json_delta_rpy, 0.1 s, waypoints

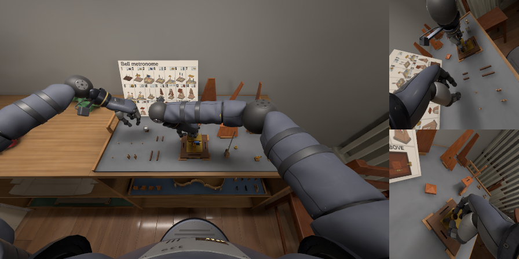R 519 28 900, 0 0 -100, 36 -93 0, 9, tips 18 30 107, 18 64 108, 7 44 73, -10 41 63, -22 39 56. L 532 273 966, 0 0 -100, -26 96 0, 7, tips 15 -31 124, 15 -63 125, 6 -44 74, -10 -40 66, -21 -39 60. Base. Head 0 50. Camera 127 1 1410, 64 0 -77, 0 -100 0

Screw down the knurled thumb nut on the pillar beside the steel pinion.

{"right": {"position": {"x": 1.4, "y": -2.9, "z": 0.7}, "rotation": {"roll": 0.0, "pitch": 0.0, "yaw": 24.1}, "thumb": {"thumb_x": 0.4, "thumb_y": -0.2, "thumb_z": 0.3}, "middle": {"middle_x": 0.0, "middle_y": 0.3, "middle_z": 0.7}, "ring": {"ring_x": 0.0, "ring_y": -0.2, "ring_z": 1.4}, "little": {"little_x": 0.6, "little_y": -0.5, "little_z": 1.6}}, "left": {"position": {"x": -0.2, "y": -0.5, "z": 0.7}, "grip": 0.08, "thumb": {"thumb_x": 0.1, "thumb_y": -0.3, "thumb_z": 0.0}, "index": {"index_x": 0.5, "index_y": -0.5, "index_z": 0.1}, "middle": {"middle_x": 0.8, "middle_y": 0.7, "middle_z": -0.4}, "ring": {"ring_x": 0.0, "ring_y": -0.1, "ring_z": -1.0}, "little": {"little_x": 0.3, "little_y": -0.5, "little_z": -0.8}}, "head": {"pan": 0.1, "tilt": -0.1}}
